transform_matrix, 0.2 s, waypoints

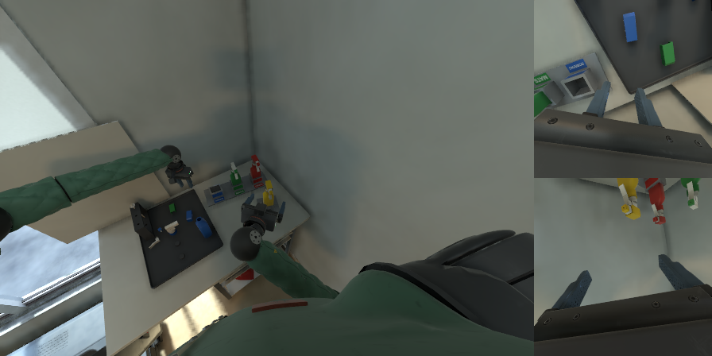R 491 -130 349, 78 -52 -36, 56 83 0, 110. L 822 214 174, 0 0 -100, 39 92 0, 41. Base. Camera 137 -20 902, 63 -19 -75, -29 -96 0
right matrix: -0.293 0.560 0.775 0.491 0.200 0.829 -0.523 -0.130 -0.935 0.002 -0.355 0.349; gripper: 0.110
left matrix: -0.920 0.393 0.003 0.822 0.393 0.920 -0.003 0.214 -0.004 -0.002 -1.000 0.174; gripper: 0.041
base: 0.000 0.000 0.000

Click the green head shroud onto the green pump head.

right matrix: -0.293 0.560 0.775 0.491 0.200 0.829 -0.523 -0.130 -0.935 0.002 -0.355 0.348
left matrix: -0.981 0.195 0.002 0.817 0.195 0.981 -0.002 0.264 -0.002 -0.001 -1.000 0.142
